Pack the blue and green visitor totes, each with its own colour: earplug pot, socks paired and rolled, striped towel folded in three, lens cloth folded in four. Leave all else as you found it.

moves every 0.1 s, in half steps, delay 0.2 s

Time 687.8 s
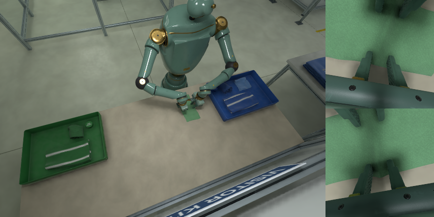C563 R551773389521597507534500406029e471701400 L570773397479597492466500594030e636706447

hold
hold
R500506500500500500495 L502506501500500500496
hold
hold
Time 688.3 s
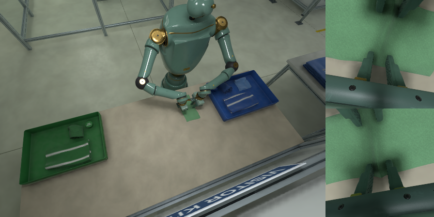C563 R551773389521597507534500406021e471701400 L570773397479597492466500594021e637706447

hold
R498506499500500500496 L500506500501500498495
hold
hold
hold
R499506502502500501495 L502506501500498500495
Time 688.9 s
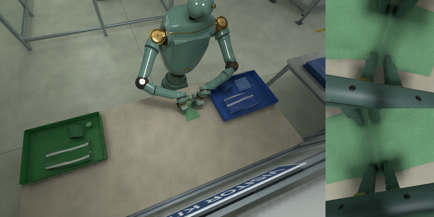C563 R551773389522597507534499406017e471701400 L570773397479597492466500594017e636706447

hold
hold
hold
R497506500500500500497 L502506501502500501497
R497506500500500500505 L502506501502500501497
L502506501500500500497
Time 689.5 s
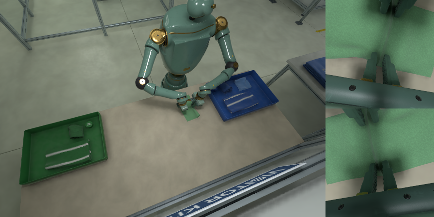C563 R551773389522597508534500406013e471701400 L570773397479597492466501594012e637706447

R498506499499500502514
R498506499499500502497
R497506500502500501496 L503506500501500498500
R499506502502500501495
R498506499500500500503 L502506501501500498508
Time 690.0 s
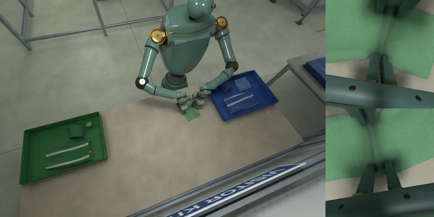C563 R551773389522597507534499406022e471701400 L570773397478597492466500594006e637707448

R498506499500500500495
R498506499500500500495 L502506501500500500490
R497506500499500502497
R497506500500500503497
hold
